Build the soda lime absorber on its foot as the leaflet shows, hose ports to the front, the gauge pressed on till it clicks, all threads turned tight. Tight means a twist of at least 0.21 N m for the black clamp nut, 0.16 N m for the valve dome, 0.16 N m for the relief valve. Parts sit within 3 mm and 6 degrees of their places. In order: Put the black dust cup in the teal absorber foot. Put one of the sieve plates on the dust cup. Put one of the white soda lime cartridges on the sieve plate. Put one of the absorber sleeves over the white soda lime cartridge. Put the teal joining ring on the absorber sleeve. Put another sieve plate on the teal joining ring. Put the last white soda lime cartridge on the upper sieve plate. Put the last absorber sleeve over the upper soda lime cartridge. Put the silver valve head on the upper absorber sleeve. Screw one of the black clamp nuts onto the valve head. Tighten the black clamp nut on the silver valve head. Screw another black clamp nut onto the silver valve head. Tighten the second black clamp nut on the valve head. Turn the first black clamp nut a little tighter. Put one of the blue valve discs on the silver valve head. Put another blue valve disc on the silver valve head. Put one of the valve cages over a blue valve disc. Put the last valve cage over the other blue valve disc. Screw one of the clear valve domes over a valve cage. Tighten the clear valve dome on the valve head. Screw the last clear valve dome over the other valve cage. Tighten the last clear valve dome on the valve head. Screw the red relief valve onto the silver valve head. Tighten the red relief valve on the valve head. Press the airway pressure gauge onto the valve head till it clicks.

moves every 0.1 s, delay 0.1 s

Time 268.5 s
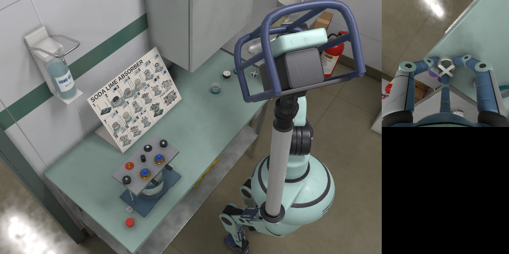C554 R611814561500600500409500541035t500476647i524514646m477513647e595695497

Rt500502499i498498499m502498499
Rt500503498i496497498m504497498
hold
Ri496498499
Rm503498499
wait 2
R500492500
R498483498
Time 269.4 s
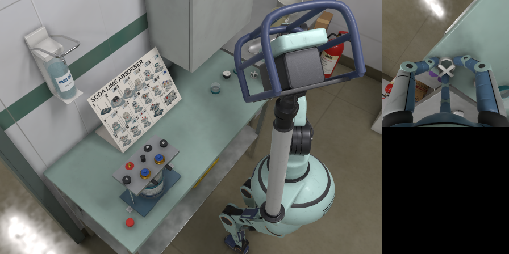C554 R611813561501600500409500541034t500477646i523514646m478513646e595694497

R494480493
R489481488
R482483481
R475483473
R469484466
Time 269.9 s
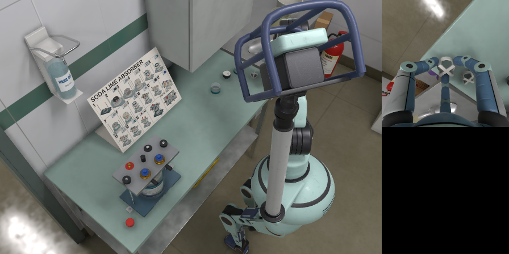C554 R603803553501600501409500541034t500477646i523514646m478513646e589683488

R466485463499499500500
R465486461
R465487461
R465487462
R465486462
